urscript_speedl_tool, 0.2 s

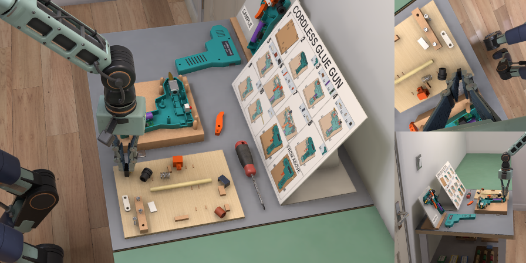R -133 1013 837, 0 100 0, -100 0 2, 9. Base. Camera 1880, 2 73 68, 100 -3 0

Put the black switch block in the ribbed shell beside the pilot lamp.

speedl(in_tool([0.000, 0.000, -0.053, 0.00, 0.00, 0.00]), a=5)
rq_move(242)
set_base([0.000, 0.000, 0.00])
